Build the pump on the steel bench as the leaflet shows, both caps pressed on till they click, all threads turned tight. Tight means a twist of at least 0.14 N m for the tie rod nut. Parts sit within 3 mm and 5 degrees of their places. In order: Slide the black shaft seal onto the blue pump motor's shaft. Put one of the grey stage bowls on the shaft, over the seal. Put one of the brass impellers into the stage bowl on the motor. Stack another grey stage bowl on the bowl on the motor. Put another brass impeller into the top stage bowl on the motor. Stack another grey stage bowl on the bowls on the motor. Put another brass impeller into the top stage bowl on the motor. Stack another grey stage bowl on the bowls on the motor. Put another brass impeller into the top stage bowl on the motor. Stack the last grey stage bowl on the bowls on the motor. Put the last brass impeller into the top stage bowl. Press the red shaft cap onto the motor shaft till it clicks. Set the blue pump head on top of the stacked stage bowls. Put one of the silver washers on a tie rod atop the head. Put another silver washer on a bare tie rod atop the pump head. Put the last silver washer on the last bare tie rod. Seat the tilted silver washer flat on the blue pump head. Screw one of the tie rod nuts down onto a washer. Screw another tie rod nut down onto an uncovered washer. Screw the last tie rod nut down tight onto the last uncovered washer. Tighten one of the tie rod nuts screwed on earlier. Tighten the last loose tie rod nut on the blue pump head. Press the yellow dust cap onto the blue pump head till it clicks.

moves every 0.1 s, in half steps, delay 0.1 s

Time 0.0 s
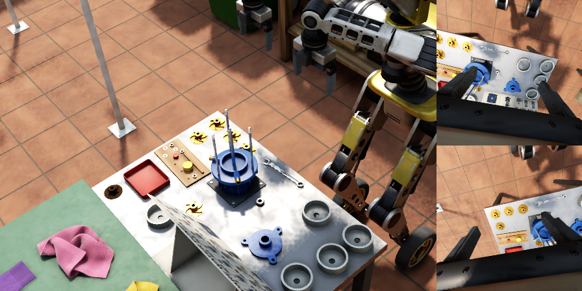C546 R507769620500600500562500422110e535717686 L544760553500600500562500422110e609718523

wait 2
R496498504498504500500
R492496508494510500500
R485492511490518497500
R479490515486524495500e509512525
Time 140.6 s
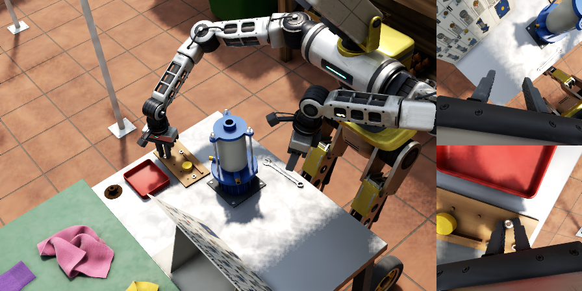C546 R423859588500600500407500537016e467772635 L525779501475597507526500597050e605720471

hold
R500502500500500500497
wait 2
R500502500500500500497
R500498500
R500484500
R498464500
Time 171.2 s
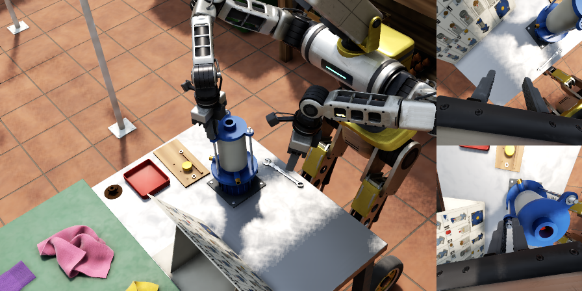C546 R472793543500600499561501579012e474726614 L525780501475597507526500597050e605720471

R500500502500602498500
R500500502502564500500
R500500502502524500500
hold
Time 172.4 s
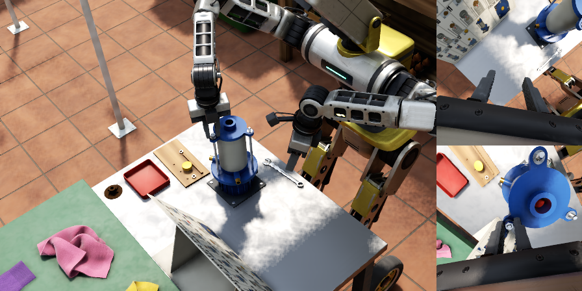C546 R472793543500600500597500524018e477722613 L525779501475597507526500597050e605720471

R500500500500396500500
R500500500500392500500
R500500500500394500500
R500500500500394500500
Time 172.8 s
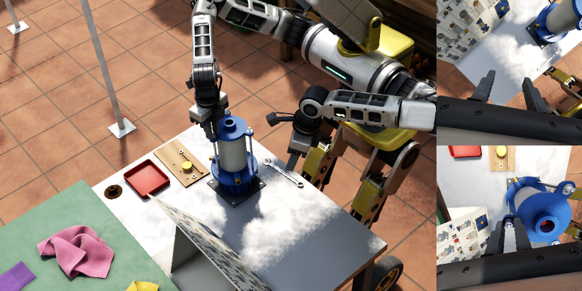C546 R472793543500600500566500575018e474726614 L525779501475597507526500597050e605720471

R498500500500392500500e492514502
R500500500500392500500
R500500500500394502500
R500500500500394500500
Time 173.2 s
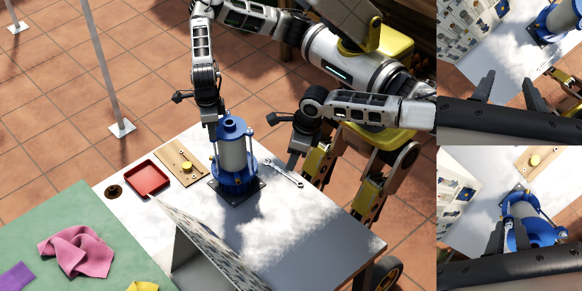C546 R472793543500600500482500598018e472730615 L525779501475597507526500597050e605720471

R500500500500394500500
R500500500500392500500e496512502
R500500500500392500500
R500500500500394500500
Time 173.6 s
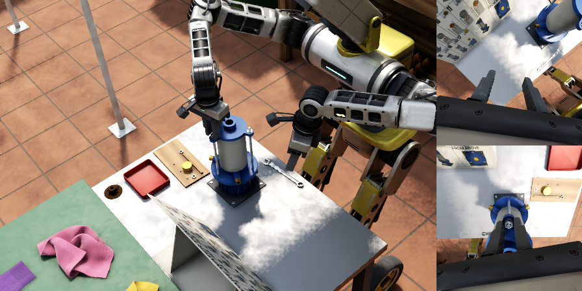C546 R472793543500600500417500555018e471734615 L525780501475597507526500597050e605720471

R500500500500394500500
R500500500500392500500e496510500
R500500500500392500500
R500500500500394500500
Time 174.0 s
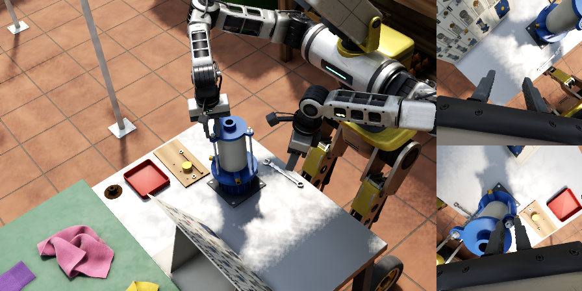C546 R472793543500600500402500478018e469737615 L525779501475597507526500597050e605720471

R500502500500394500500
R500500500500392500500
R500500500500392500500e498506500
R500500500500394500500
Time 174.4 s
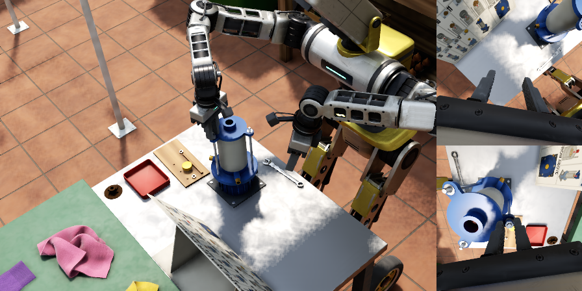C546 R472793543500600500448500414018e468741615 L525779501475597507526500597050e605720471

R500500500500394500500
R500500500500392500500
R500500500500392500500
R500500500500400500500e498506498
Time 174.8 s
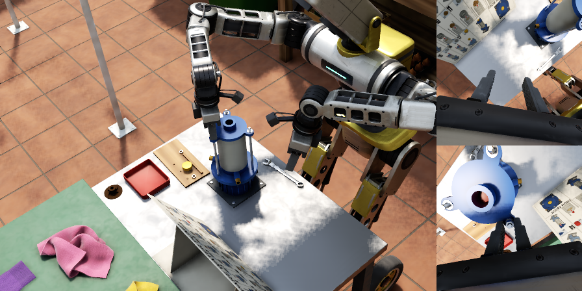C546 R472793543500600500526500403018e468743615 L525779501475597507526500597050e605720471

R500500500500438500500
R500500500500478500500
hold
R500500500500500500495
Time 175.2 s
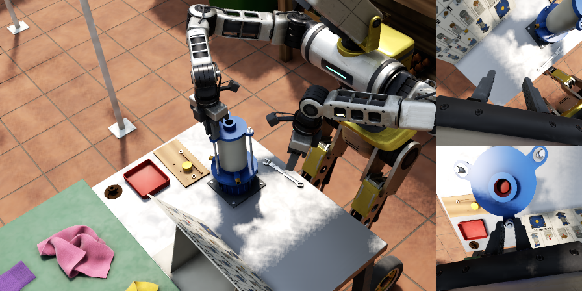C546 R472793543500600500568500426018e467744615 L525779501475597507526500597050e605720471

hold
R500500500502502500496
hold
R500500500500508500496
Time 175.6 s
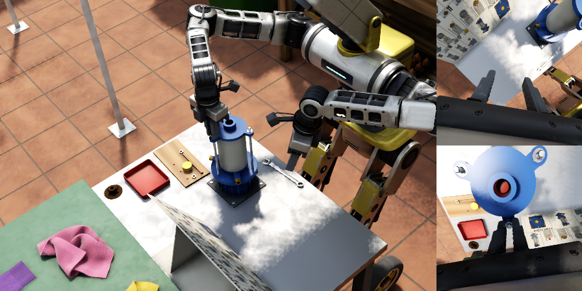C546 R472793543500600500567500426012e467744615 L525780501475597507526500597050e605720471

R500500500500544500500
R500500500500584500500
R500500500500604500500
R500500502500606500500e504486502
